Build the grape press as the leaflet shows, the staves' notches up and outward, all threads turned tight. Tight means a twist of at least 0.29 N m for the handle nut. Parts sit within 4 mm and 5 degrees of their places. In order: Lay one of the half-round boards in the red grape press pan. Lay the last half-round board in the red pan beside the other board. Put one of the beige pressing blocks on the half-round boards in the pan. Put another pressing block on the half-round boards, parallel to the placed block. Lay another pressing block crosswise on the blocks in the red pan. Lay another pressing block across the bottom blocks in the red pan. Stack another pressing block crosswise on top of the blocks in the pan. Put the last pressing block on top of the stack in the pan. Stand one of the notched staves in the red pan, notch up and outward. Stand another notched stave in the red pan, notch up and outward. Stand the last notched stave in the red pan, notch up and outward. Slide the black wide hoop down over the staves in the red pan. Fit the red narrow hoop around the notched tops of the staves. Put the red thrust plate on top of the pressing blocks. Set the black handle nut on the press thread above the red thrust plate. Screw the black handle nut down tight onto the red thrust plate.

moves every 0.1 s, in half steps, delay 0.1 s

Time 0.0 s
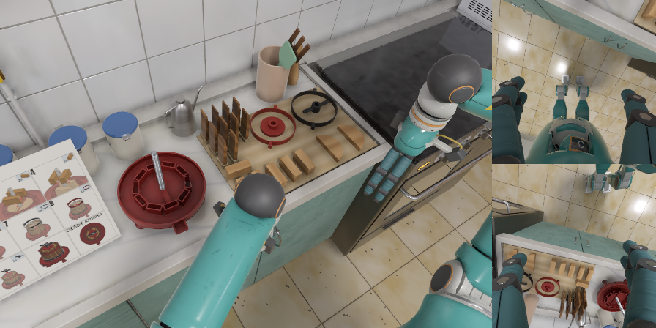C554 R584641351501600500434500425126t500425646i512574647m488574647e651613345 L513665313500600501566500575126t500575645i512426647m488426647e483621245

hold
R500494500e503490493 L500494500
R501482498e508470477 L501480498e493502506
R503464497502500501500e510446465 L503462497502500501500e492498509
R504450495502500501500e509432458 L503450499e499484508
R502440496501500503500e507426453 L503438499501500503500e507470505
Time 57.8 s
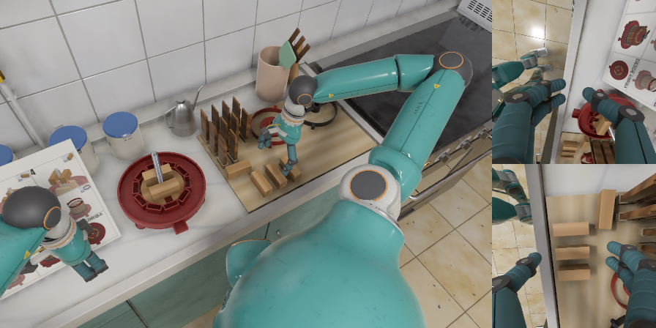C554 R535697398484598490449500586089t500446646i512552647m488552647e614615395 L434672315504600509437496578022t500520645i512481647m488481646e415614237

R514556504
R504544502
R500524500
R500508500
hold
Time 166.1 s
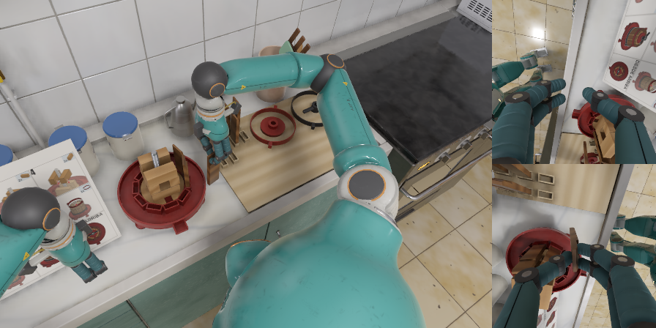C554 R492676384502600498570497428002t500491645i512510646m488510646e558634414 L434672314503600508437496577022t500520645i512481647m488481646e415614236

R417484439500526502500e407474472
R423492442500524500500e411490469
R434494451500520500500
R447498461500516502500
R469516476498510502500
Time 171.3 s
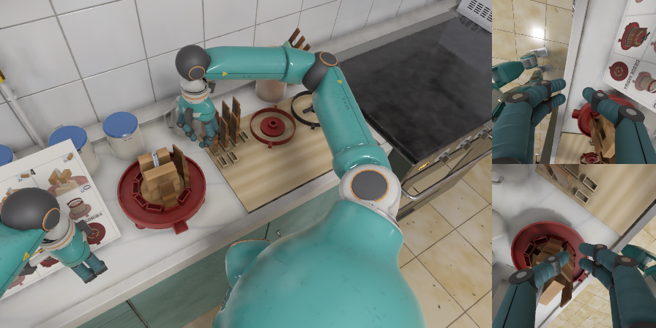C554 R484676399502600498595498468012t500485646i512514647m488514647e553632412 L434672314503600509437496577022t500520645i512481647m488481646e415613236

R553510587502438498500
R551510587502438498500
R552510585502438500500
R552510583502440500500
R549510577502444498500
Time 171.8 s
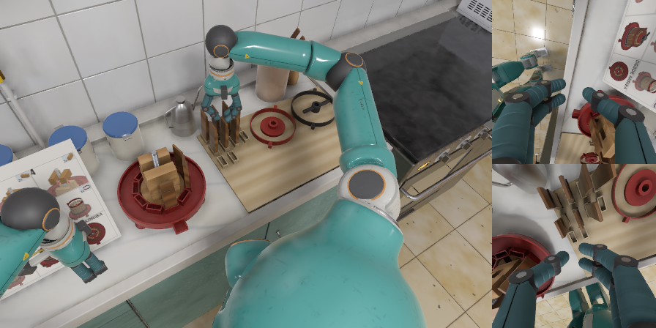C554 R498679422503600500597497524012t500485646i512514647m488514647e569632414 L433672314503600509437496577022t500520645i512481647m488481646e415613236

R537512561502456498500
R525516543502468500500
R513524524502482500500
R505528509
R500520500
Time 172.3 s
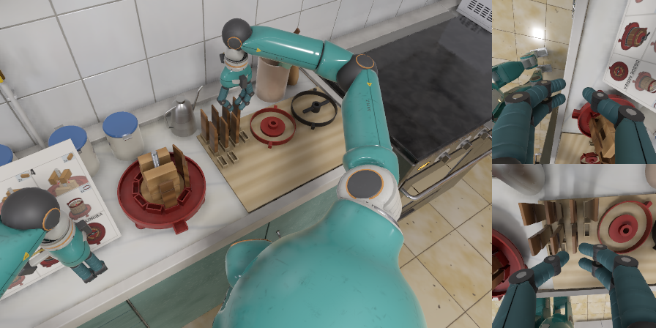C554 R506683434503600501586497552012t500485646i512514647m488514647e576633413 L434672314503600509437496577022t500520645i512481647m488481646e415613236

R500506500
hold
hold
R500516500t500498500i500502500m500503500
R502530500500498500500
R502538500m500502500
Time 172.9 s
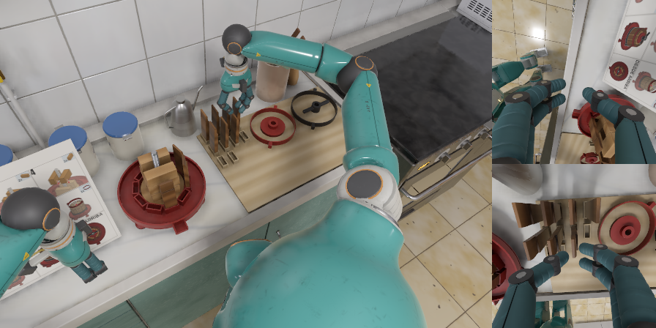C554 R506688434503600502585496552014t500484646i512515647m488515647e576634414 L434672314503600509437496577022t500520645i512481647m488481646e415613236

R500534502e502504500
R500530500
R500522500
R500512500
hold
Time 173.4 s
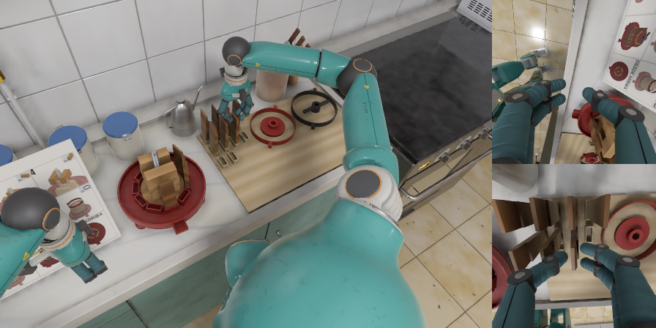C554 R506695434503600502585496553016t500483646i512516647m488516647e577637414 L434672314503600508437496577022t500520645i512481647m488481646e415613236

hold
Rt500504500i500496500m500496500
Rt500505500i500495500m500495500
Rt500505500i500495500m500495500
Rt500505500i500495500m500495500
Rt500505500i500495500m500495500
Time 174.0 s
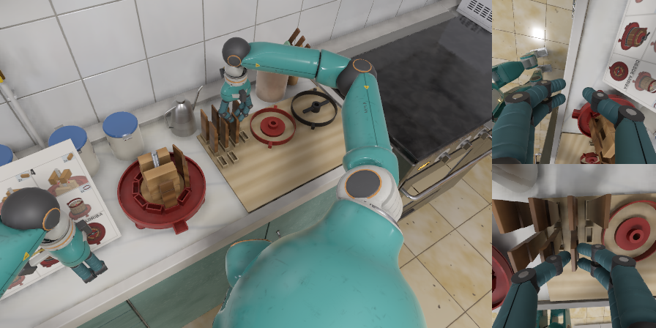C554 R506696434503600502585496553007t500488646i512512647m488512647e577637414 L434672314503600508437496577022t500520645i512481647m488481646e415613236

Rt500501500i500499500m500499500
Rt500510495i500493496m500492496
Rt500519489i500485492m500485492
R500498500t500526485i500480490m500480490
R500480500t500524486
R500458500t500524486
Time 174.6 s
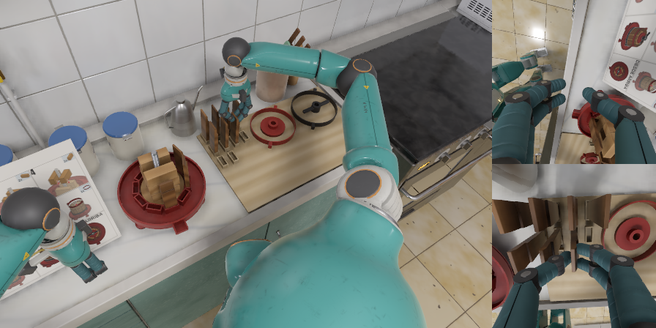C554 R506696435503600502585496553002t500490645i512510646m488509646e577637414 L434672314503600508437496577022t500520645i512481647m488481646e415614236

R502434500
R500416498
R500400500
R500396498
R496402498500496500500
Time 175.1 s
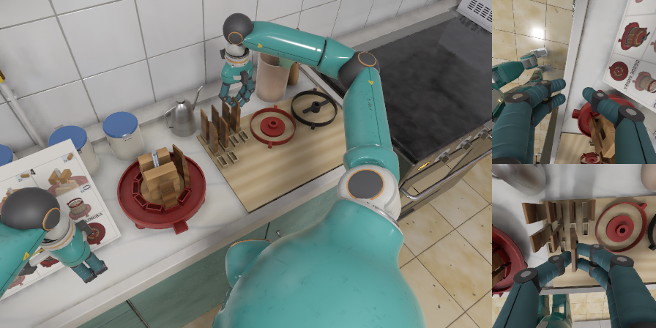C554 R506677435503600502585496553002t500491645i512510646m488509646e576630413 L434672314503600508437496577022t500520645i512481647m488481646e415613236

R489414493498490500500e476454495
R466442480498476500500e467454494
R444468467500460500500e450472496
R421488454500444500500e436488496
R410500446500436500500e426488493
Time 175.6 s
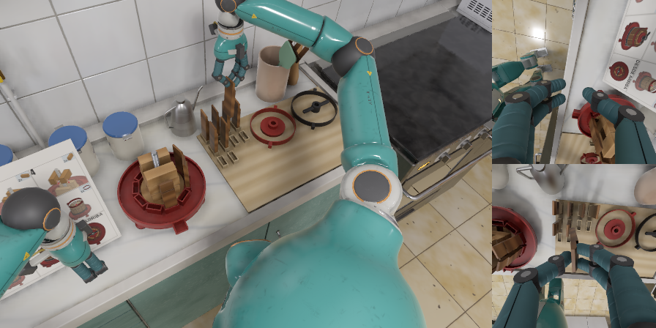C554 R499658430502600502575497567002t500491645i512510646m488509646e568620412 L434672314503600508437495577022t500520645i512481647m488481646e415614236

R406510444500432500500e423494490
R408514444502432502500e423500488
R408526444502432502500
R408534446500432502500
R410542446500436502500
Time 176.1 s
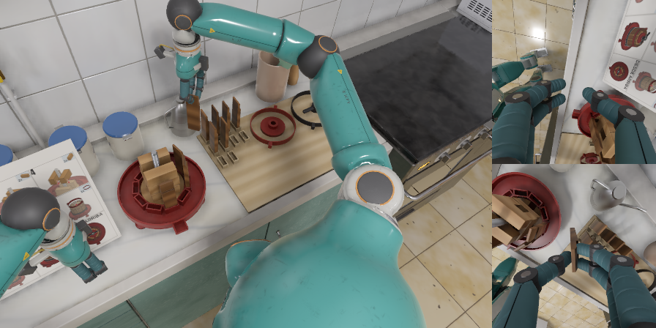C554 R475661416501600503522497598002t500491645i512510646m488509646e547620409 L434672314503600508437496577022t500520645i512481647m488481646e415614236

R414550449502438502500
R419550451502440500500
R427546456502446500500
R444536467502458502500
R465524477502472502500
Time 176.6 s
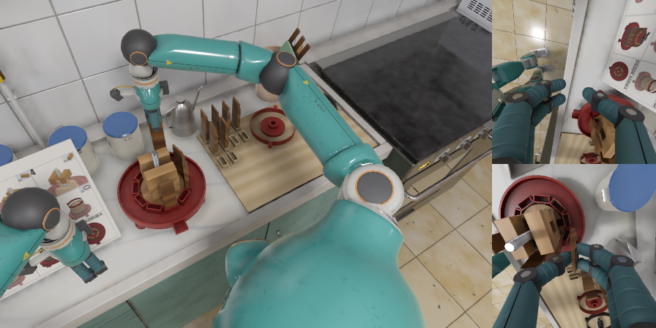C554 R452673403499600503466497594002t500491645i512510646m488509646e526626402 L434672314503600508437496577022t500520645i512481647m488481646e415614236

R483512490
R494504497500496500500
hold
hold
R505506495
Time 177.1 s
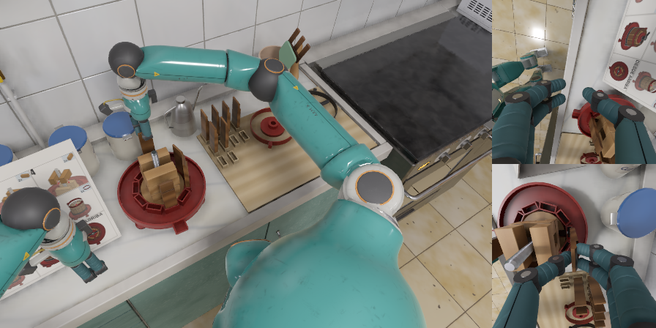C554 R447676400499600504454496588002t500491645i512510646m488509646e522628399 L434672314503600508437496578022t500520645i512481647m488481646e415614236

R509512489
R507514491
R502512496
R500514500
R500512500
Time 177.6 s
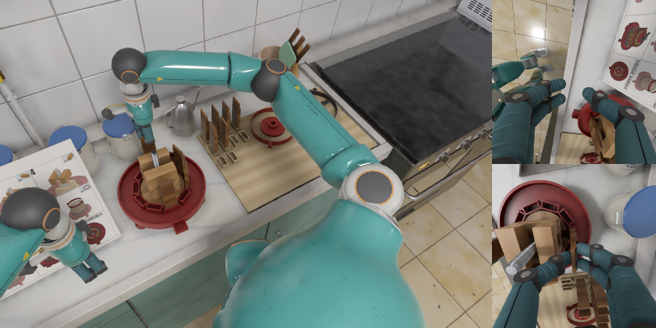C554 R448679398498600504454496589002t500491645i512510646m488509646e523629401 L434672314503600508437496577022t500520645i512481647m488481646e415614236

R500506500
R500502500
hold
hold
R500508500
R500516502498500500500
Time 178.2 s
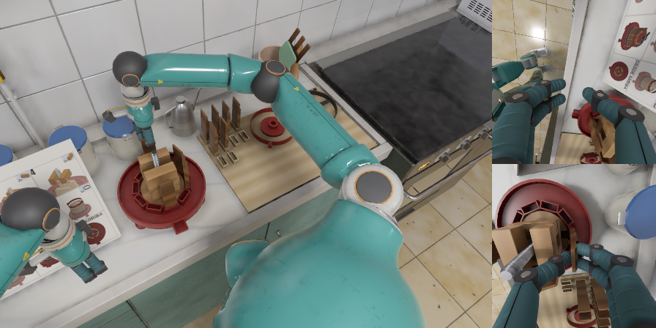C554 R448681398499600504454496589002t500491645i512510646m488509646e524630401 L434672314503600508437496577022t500520645i512481647m488481646e415614236

R500520502
R500516502
R500510500
hold
hold
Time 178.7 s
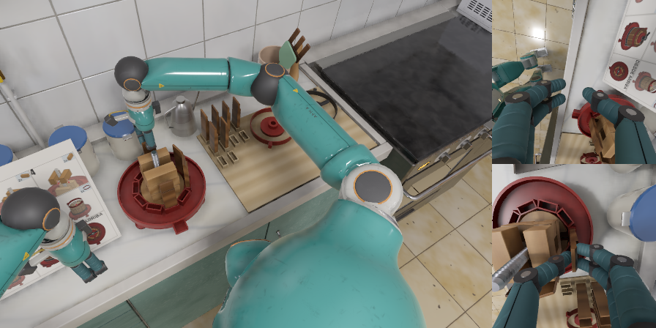C554 R448685398499600503454497589002t500491645i512510646m488509646e524632401 L434672314503600508437496577022t500520645i512481647m488481646e415614236

hold
hold
Rt500518491i500485494m500485493
Rt500506497i500495498m500495498
Rt500499500i500501500m500501500
Rt500498500i500502500m500502500
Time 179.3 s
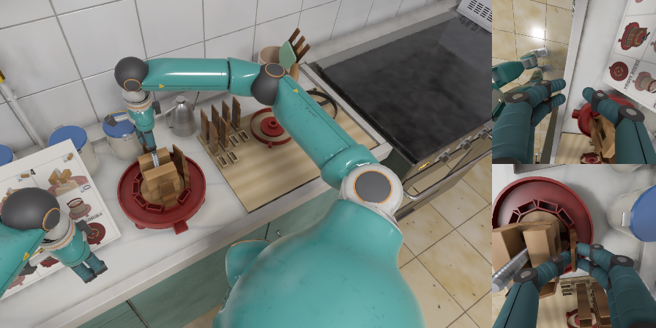C554 R448685398499600503454497589004t500490645i512510646m488510646e524632401 L434672314503600508437496577022t500520645i512481647m488481646e415614236

Rt500498500i500503500m500503500
hold
hold
Rt500498500m500501500
R500496500m500501500
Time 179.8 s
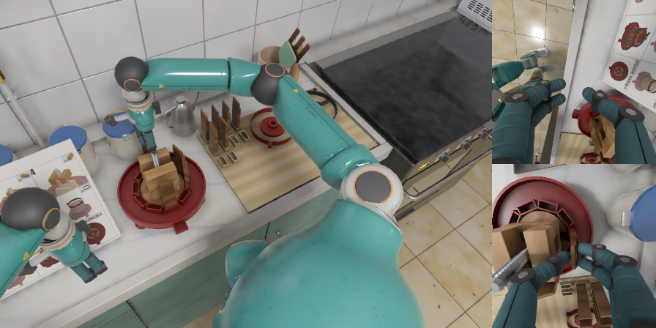C554 R448685398499600503454497589009t500487645i512513646m488513647e524632401 L434672314503600508437496577022t500520645i512481647m488481646e415614236

R500482500t500498500
R500464500500502500500i500501500
R506452503500506500500
R513452508498512500500
R528472520498524500500
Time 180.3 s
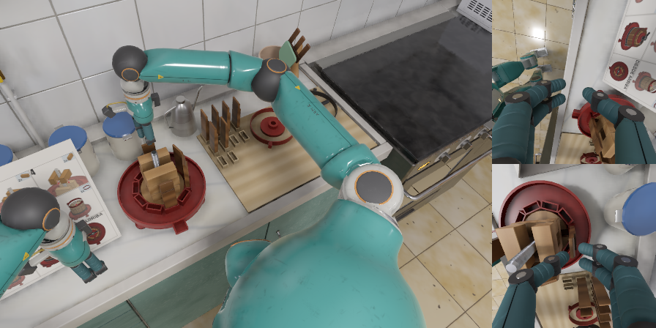C554 R449678398499600503456497590012t500485645i512514646m488514647e524629401 L434672314503600508437496577022t500520645i512481647m488481646e415614236

R545494530500538500500
R561512540500552500500
R571516547498562500500
R574518550498566500500
R574520550498566498500
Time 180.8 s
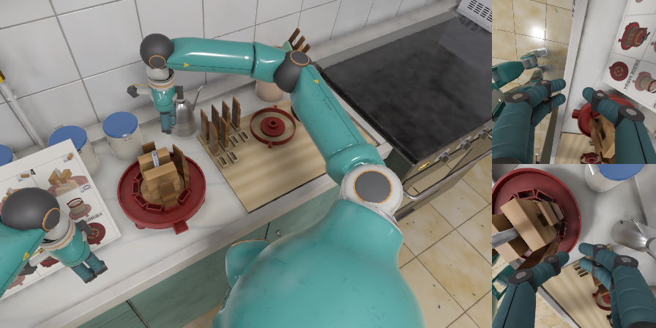C554 R462676407499600502493498600012t500485645i512514646m488514647e536628407 L434672314503600508437496577022t500520645i512481647m488481646e415614236

R574520550498566498500
R574518550500566498500
R574518550500568500500
R575518548500566500500e569494509
R573518546500564498500
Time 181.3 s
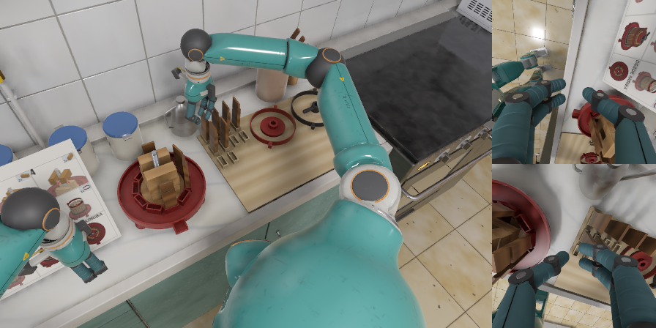C554 R484682422501600502558498581012t500485645i512514646m488514647e556629413 L434672314503600509437496577022t500520645i512481647m488481646e415614236

R563516542500556498500
R546514532500542498500
R531508522500528500500
R515502510500514500500
R504500502
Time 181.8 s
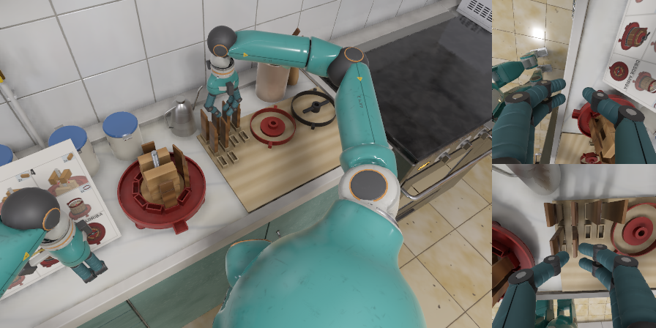C554 R497685430503600502585497553012t500485645i512514646m488514647e569629413 L434672314503600508437496577022t500520645i512481647m488481646e415614236

hold
hold
R500514500t500498500i500502500m500502500
R500530500
R500538500m500502500
R500536500
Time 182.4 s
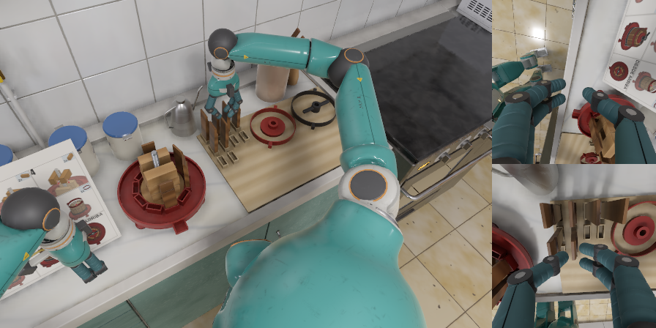C554 R498687430503600502586497552014t500484645i512515646m488515647e569630414 L434672314503600509437496577022t500520645i512481647m488481646e415614236

R500530500500502500500
R500524500
R500512500
R500504500
hold
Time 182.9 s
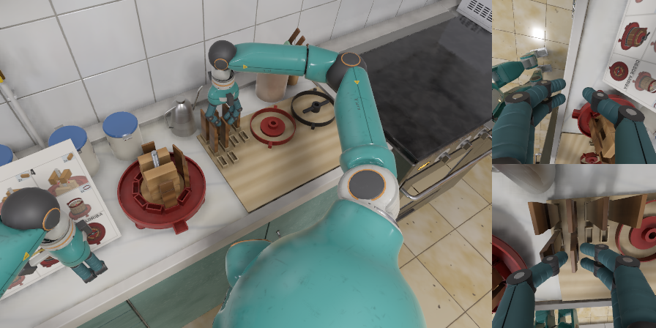C554 R498695430503600502586497551016t500483645i512516647m488516647e569633414 L434672314503600508437496577022t500520645i512481647m488481646e415614236

hold
Rt500505500i500495500m500495500
hold
Ri500495500m500495500
Rt500505500i500495500m500495500
Ri500495500m500495500
Rt500501500i500499500m500499500
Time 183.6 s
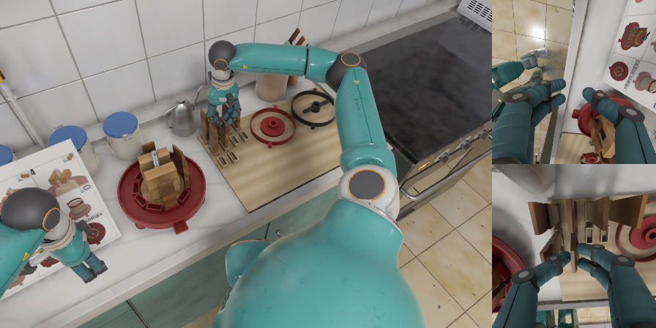C554 R498695430503600502586497551006t500488645i512511647m488511647e569633414 L434672314503600508437496577022t500520645i512481647m488481646e415614236

Rt500509495i500493496m500492496
Rt500519490i500486493m500485493
Rt500525485i500480490m500480490
hold
R500490500
R500472500
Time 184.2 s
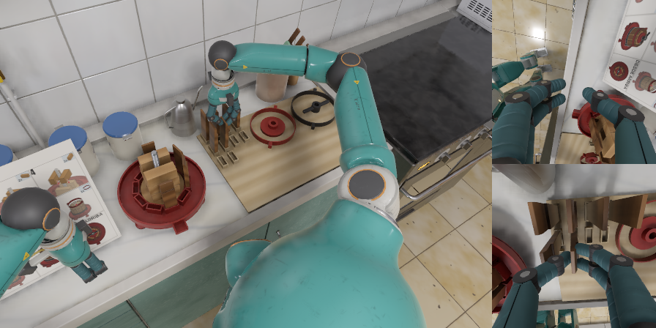C554 R498695430503600502586497551002t500490645i512509646m488509646e569633414 L434672314503600508437496577022t500520645i512481647m488481646e415614236

R500448500t500523487
R500428500
R500412500
R500400500
R500398498500498500500
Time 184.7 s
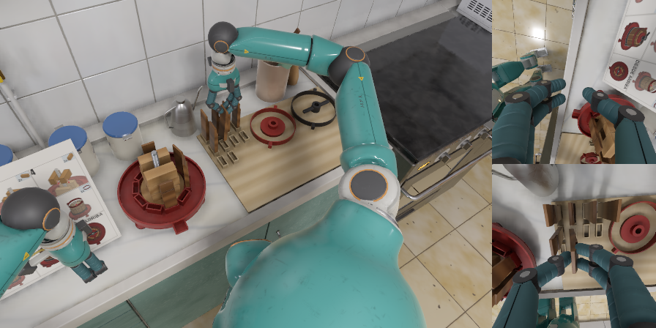C554 R498683430503600502586497551002t500490644i512509646m488509646e569627413 L434672314503600508437496577022t500520645i512481647m488481646e415614236

R497402496500496500500
R483424488500490498500e477466491
R465452473500478498500
R443482458500464500500
R426506446500452500500
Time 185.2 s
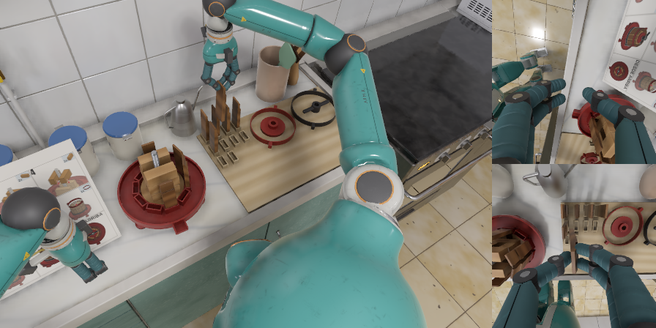C554 R495659429503600502583497556002t500490644i512509646m488509646e563618411 L434672314503600508437496577022t500520645i512481647m488481646e415613236

R417522441500446500500
R415532439502446500500
R419538439502448500500
R421540440500448500500
R426542444500452502500
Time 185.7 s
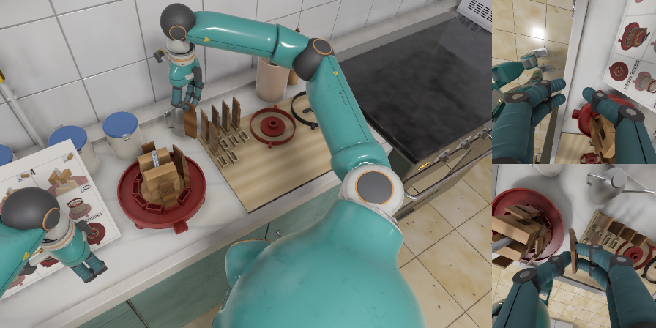C554 R475663414502600504550496587002t500490644i512509646m488509646e545622409 L433672314503600508437496577022t500520645i512481647m488481646e415614236

R437540456500460502500
R456538468500472500500
R478536483500486500500
R493530495
R500514500500498502500
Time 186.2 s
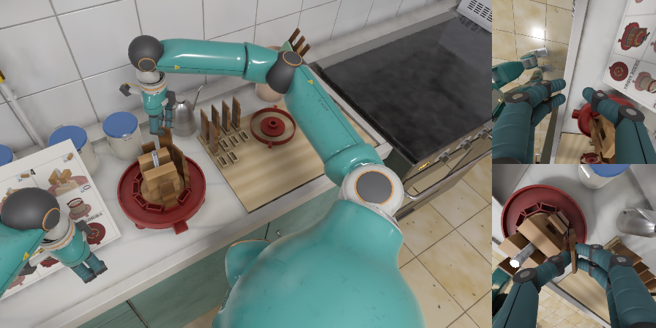C554 R458674402501600504515496599002t500490644i512509646m488509646e532627405 L433672314503600508437496577022t500520645i512481647m488481646e415614236

R500502500
hold
Rm500480489
R500504498
R503510492
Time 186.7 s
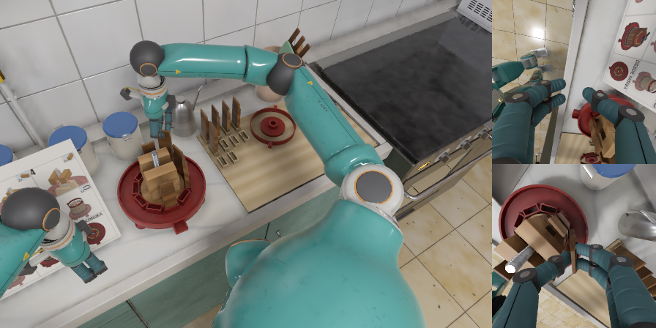C554 R458676402500600504514496599002t500490644i512509646m488509646e532628405 L434672314503600508437496577022t500520645i512481647m488481646e415614236

R503514492
R502514496
R500512500
R500510500
R500508500
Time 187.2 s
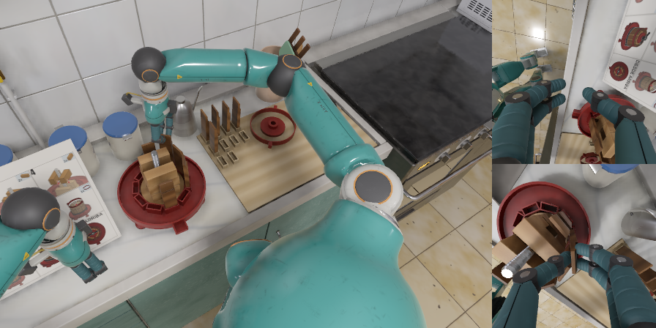C554 R459679400500600504514496599002t500490644i512509646m488509646e533630406 L434672314503600508437496577022t500520645i512481647m488481646e415614236

R500504500
hold
hold
R498504500500500498500
R498506500
R498506500500502498500
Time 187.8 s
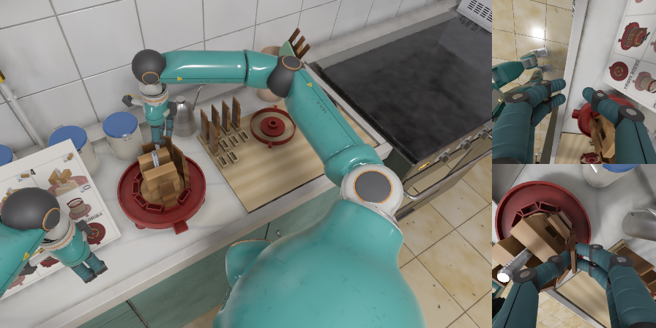C554 R458681400501600504514496599002t500490644i512509646m488509646e532630406 L434672314503600508437496577022t500520645i512481647m488481646e415614236

hold
R500500500
hold
Rt500518491i500485493m500485493
Rt500506497i500495498m500495498
Rt500499500i500501500m500501500
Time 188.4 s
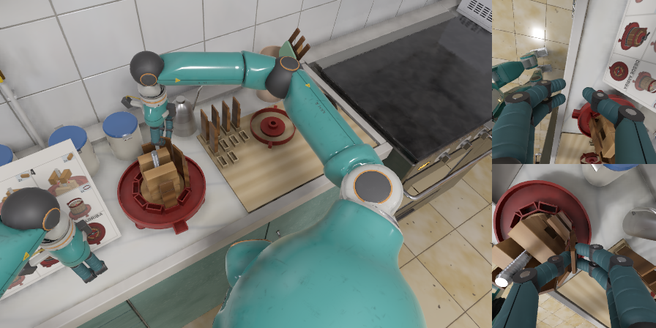C554 R458682400501600504515496599002t500490644i512509646m488509646e532631405 L434672314503600508437496577022t500520645i512481647m488481646e415614236

Rt500498500i500502500m500502500
Rt500498500i500503500m500502500
hold
Ri500501500
Ri500501500m500502500
R500498500t500499500i500501500
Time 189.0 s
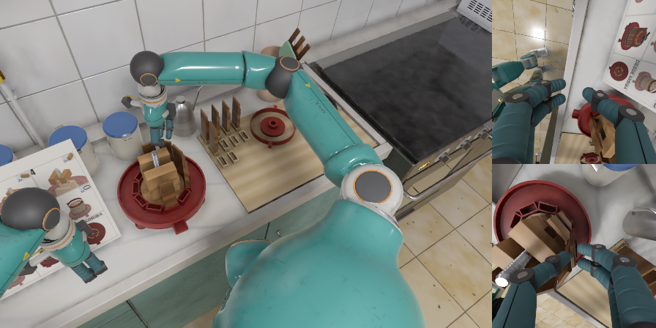C554 R458682400501600504515496599008t500487645i512513646m488512647e532631405 L434672314503600508437496577022t500520645i512481647m488481646e415614236

R500482500t500498500
R502466500t500498501i500501500m500501500
R507468505500506500500
R518482514500514500500
R539498529500530500500
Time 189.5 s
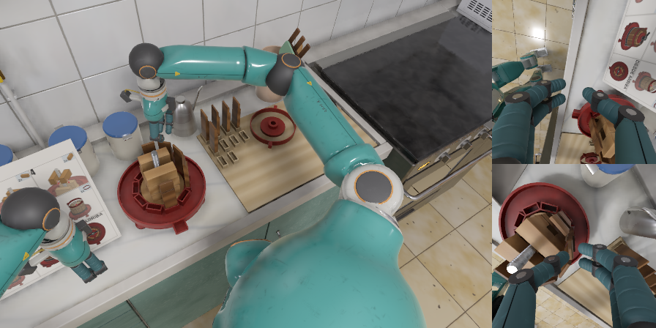C554 R459676401501600504517496598012t500485645i512514646m488514647e532628405 L434672314503600509437495577022t500520645i512481647m488481646e415613236

R559506544498546500500
R574512556498558500500
R583512563500564502500
R583514563500564500500
R579514558500562500500
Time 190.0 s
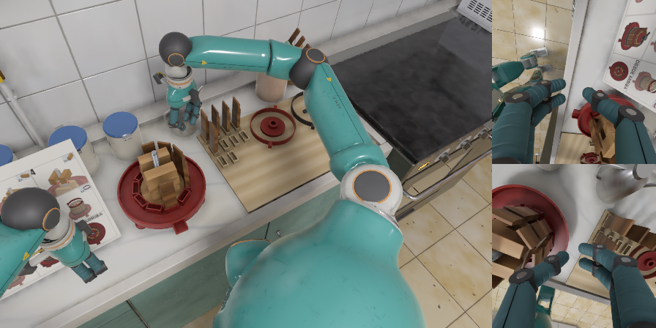C554 R475678413502600503557496582012t500485646i512514646m488514647e548628411 L434672314503600509437496577022t500520645i512481647m488481646e415614236

R565514547500552500500e562494508
R548516536500538500500
R526524521500520500500
R509532507
R500522500500502500500
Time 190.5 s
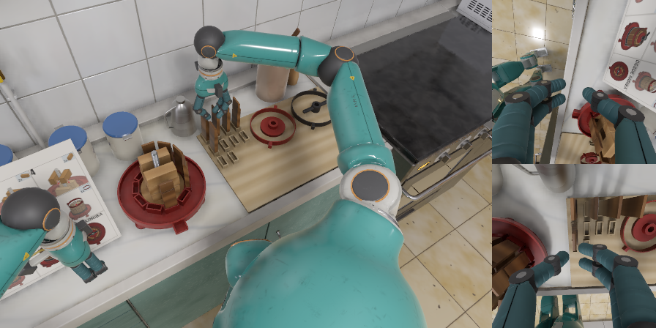C554 R490682424502600502585497553012t500485646i512514646m488514647e563628413 L434672314503600509437495577022t500520645i512481647m488481646e415613236

hold
hold
hold
hold
R498514502t500498500i500502500m500502500
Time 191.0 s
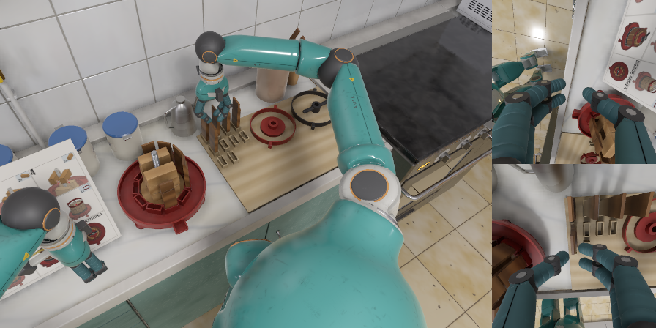C554 R490685424503600502586497552012t500485646i512514646m488514647e563630413 L434672314503600509437496577022t500520645i512481647m488481646e415613236

R498530502
R500536500498500498500m500502500
R500534500
R500530502
R500524500
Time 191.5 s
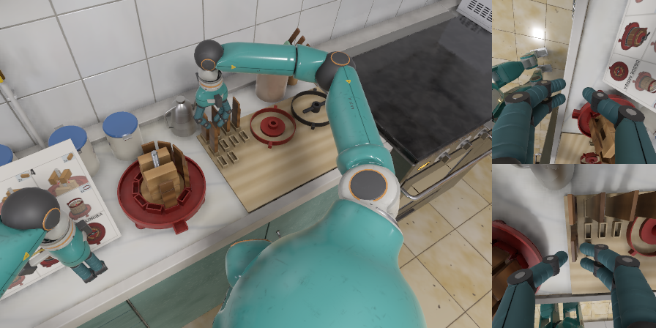C554 R490692424504600501585496552016t500483646i512516646m488516647e562633414 L434672314503600508437496577022t500520645i512481647m488481646e415614236

R500512500
R500504500
hold
hold
Rt500506500i500495500m500495500
hold
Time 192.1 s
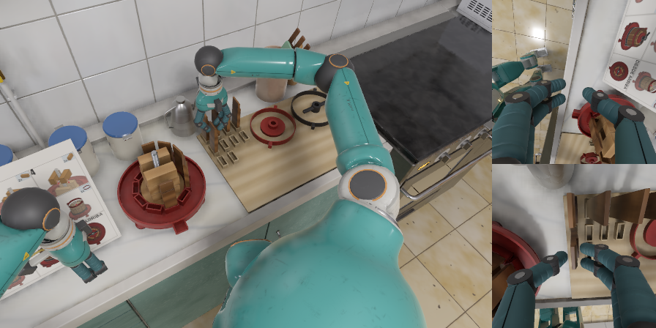C554 R490695424503600501585496552016t500483646i512516646m488516647e562634414 L434672314503600508437496577022t500520645i512481647m488481646e415613236

Rt500506500i500495500m500495500
Rt500506500i500495500m500495500
Rt500501500i500495500m500495500
Rt500506497i500496498m500496498
Rt500516492i500489495m500489495
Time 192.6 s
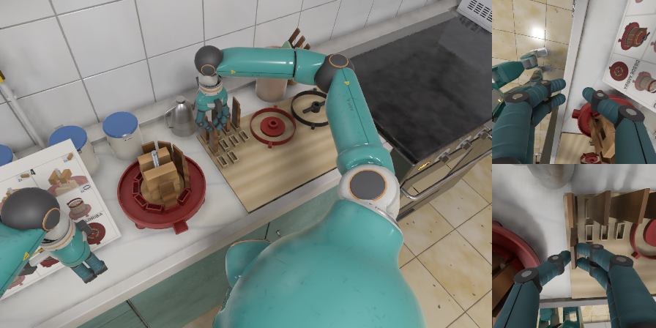C554 R490695424503600501585496552005t500488647i512510647m488510647e562634414 L434672314503600509437496577022t500520645i512481647m488481646e415613236

Rt500525486i500483491m500483491
R500490500t500526484i500481490m500481490
R500472500t500525485i500480490m500480490
R501462496500502500500
R503466488500506500500
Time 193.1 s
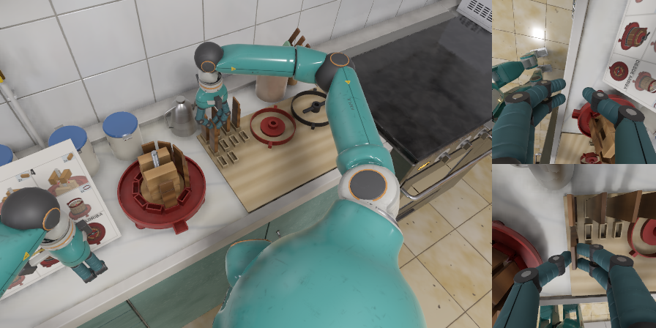C554 R490692424504600501586496552002t500491645i512510646m488510646e562633414 L434672314503600508437496577022t500520645i512481647m488481646e415614236

R509470473500512500500
R516474450500522500500
R523472428500532500500
R527468415500540500500
R530464407500544500500
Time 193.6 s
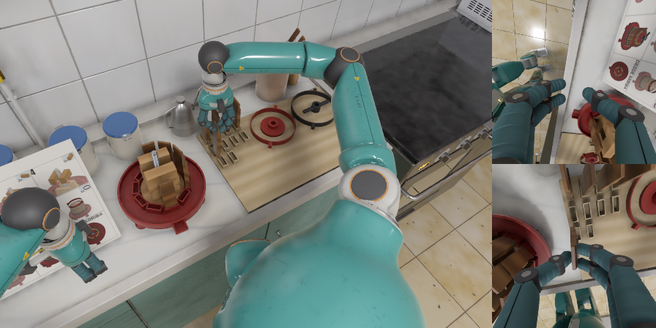C554 R493685414503600501593496537002t500491645i512510646m488510646e566629413 L434672314503600508437496577022t500520645i512481647m488481646e415614236

R530464405498544500500e519468494
R524466404498544500500e505470495
R512466403498548500500
R485472413498548500500
R453476427498546500500
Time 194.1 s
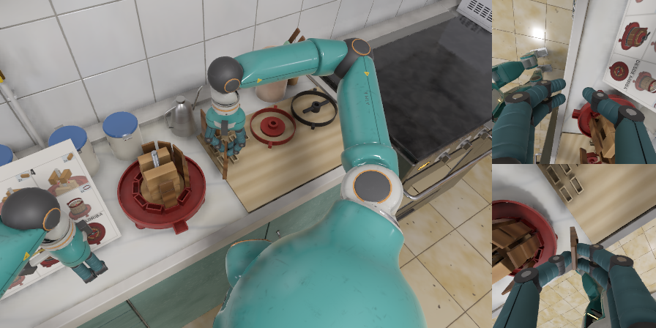C554 R500674386503600501600497492002t500491645i512510646m488510646e569622412 L434672314503600508437496577022t500520645i512481647m488481646e415613236

R424486444498542498500
R408494460498536498500
R411502474498528500500
R421508484498522502500
R445516489500516502500
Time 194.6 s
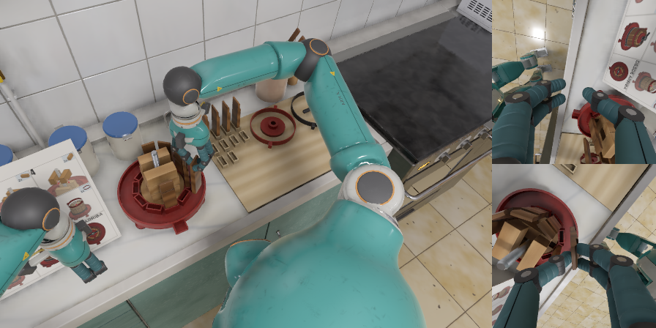C554 R481672375504600499592496462002t500491645i512510646m488510646e545621409 L433672314503600508437496577022t500520645i512481647m488481646e415613236

R472524494
R490524499500502500500
hold
R500502500
hold
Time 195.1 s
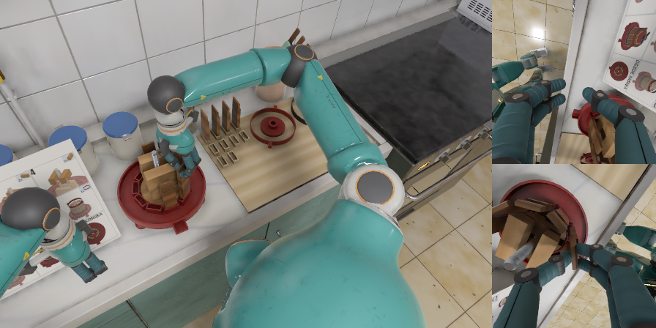C554 R473677373504600499589496455002t500491645i512510646m488510646e538624407 L434672314503600508437496578022t500520645i512481647m488481646e415613236

R500500500
R498502502
R491506507
R489510507
R494512503
R498512500
